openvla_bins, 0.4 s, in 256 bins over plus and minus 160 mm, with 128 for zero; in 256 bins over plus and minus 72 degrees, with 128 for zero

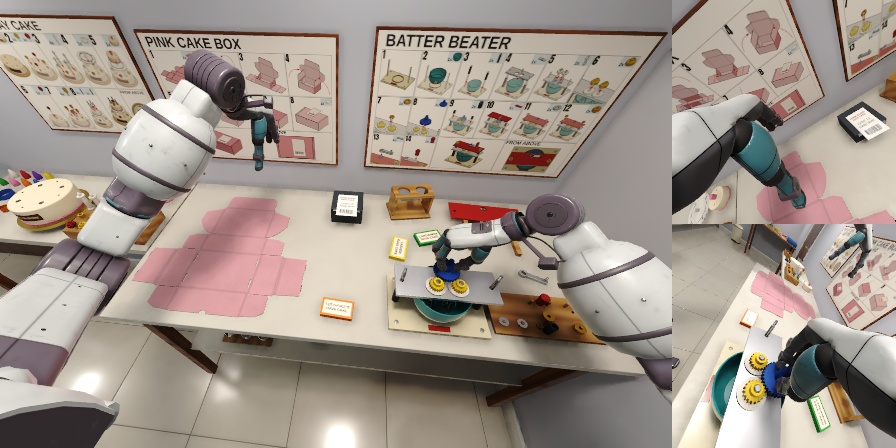R 302 106 685, -4 66 75, -93 -30 21, 11, tips 21 42 153, 34 73 154, 9 73 154. L -199 -211 746, 0 68 73, -12 72 -68, 119, tips 21 13 152, 30 -130 154, 6 -130 154. Base. Camera 748, 0 -68 -73

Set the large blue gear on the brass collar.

128 132 133 128 128 128 14 128 119 131 129 133 129 128 132 130 128 128 128 128 128 128 255 128 128 128 128 128 128 128 128 128 128 128 128
